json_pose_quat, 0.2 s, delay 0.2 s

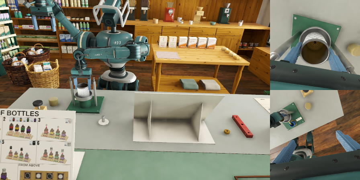R 373 -303 464, 0 0 -100, 0 -100 0, 110. L 442 -59 145, 2 0 -100, 23 -97 1, 68. Base. Camera 1364 476 688, -86 -19 -47, -24 97 3
{"right": {"position": [0.373, -0.303, 0.464], "rotation": [0.000, -1.000, 0.000, 0.000], "gripper": 0.110}, "left": {"position": [0.442, -0.059, 0.145], "rotation": [0.002, 0.993, 0.114, 0.012], "gripper": 0.068}, "base": [0.000, 0.000, 0.000]}

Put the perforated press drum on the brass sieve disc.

{"left": {"position": [0.442, -0.059, 0.140], "gripper": 0.059}}
